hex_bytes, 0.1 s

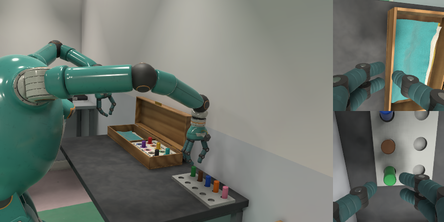R 142 427 1170, -1 100 1, -88 0 -48, 29, tips 0 -24 146, 12 22 147, -12 22 147. L -299 350 1616, 22 97 12, 85 -25 46, 8, tips 0 13 145, 12 -13 147, -12 -12 147. Base. Camera 508, 1 19 98, 100 -6 0

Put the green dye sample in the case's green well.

7FD7FE819800800800C6C800800800800800800800800800800800800800800800EE8800800800800800800800800800800800800
